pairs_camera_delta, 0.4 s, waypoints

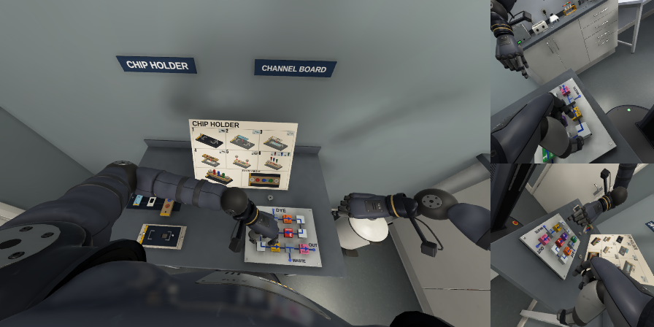R 350 174 584, 1 35 94, -100 -5 3, 47, tips 15 4 124, 15 89 125, 7 44 74, -10 40 66, -22 39 59. L 56 262 565, -9 72 69, -99 -12 0, 23, tips 15 -20 124, 15 -74 125, 6 -43 74, -10 -41 66, -21 -39 60. Base. Head 12 54. Camera 698, 0 -58 -81

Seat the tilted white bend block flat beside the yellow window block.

R: position x=+0 y=+0 z=+0 grip=-1 thumb thumb_x=+0 thumb_y=+0 thumb_z=+0 index index_x=+0 index_y=+0 index_z=+0 middle middle_x=+0 middle_y=+0 middle_z=+0 ring ring_x=+0 ring_y=+0 ring_z=+0 little little_x=+0 little_y=+0 little_z=-1 | L: position x=+1 y=+24 z=+31 rotation rx=+0.8 ry=+1.3 rz=-2.1 grip=+1 thumb thumb_x=+0 thumb_y=-1 thumb_z=+0 index index_x=+0 index_y=+0 index_z=+0 middle middle_x=+0 middle_y=+0 middle_z=+1 ring ring_x=+0 ring_y=+0 ring_z=+0 little little_x=+0 little_y=+0 little_z=+1 | head pan=+0.0 tilt=-0.1
